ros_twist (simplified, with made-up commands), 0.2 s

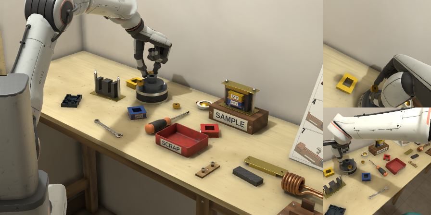R 712 -375 88, 2 1 -100, 56 -83 0, 11, tips 21 45 176, 22 91 179, 10 64 89, -14 60 79, -31 59 72. Base. Camera -1066 -262 799, 90 -8 -43, -8 -100 1

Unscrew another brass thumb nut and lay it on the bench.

twist: {linear: {x: -0.001, y: -0.001, z: 0.003}, angular: {x: 0.02, y: 0.01, z: -1.22}}
gripper: {position: 0.016}
thumb: {thumb_x: 0.000, thumb_y: -0.019, thumb_z: 0.000}
index: {index_x: -0.002, index_y: 0.018, index_z: -0.001}
middle: {middle_x: 0.000, middle_y: 0.000, middle_z: 0.005}
ring: {ring_x: 0.001, ring_y: -0.002, ring_z: 0.007}
little: {little_x: -0.005, little_y: 0.000, little_z: 0.003}
cmd_vel: {linear: {x: 0.000, y: 0.000}, angular: {z: 0.00}}
